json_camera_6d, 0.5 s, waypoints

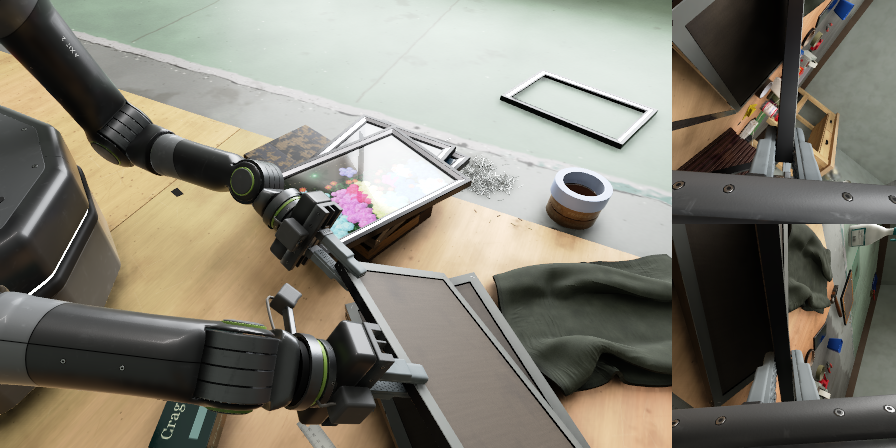R 82 176 497, 82 25 52, 50 -75 -43, 15. L 22 71 611, 69 65 -32, 50 -75 -43, 15. Camera 647, 0 -71 -70
{"right": {"position": [0.082, 0.176, 0.497], "rotation": [-0.280, -0.613, 0.739, 0.502, -0.750, -0.432], "gripper": 0.015}, "left": {"position": [0.022, 0.071, 0.611], "rotation": [0.516, -0.137, 0.845, 0.504, -0.749, -0.429], "gripper": 0.015}}

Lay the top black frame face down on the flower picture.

{"right": {"position": [0.070, 0.141, 0.488], "rotation": [-0.304, -0.646, 0.700, 0.456, -0.744, -0.489], "gripper": 0.013}, "left": {"position": [0.010, 0.032, 0.602], "rotation": [0.545, -0.204, 0.813, 0.456, -0.742, -0.492], "gripper": 0.000}}
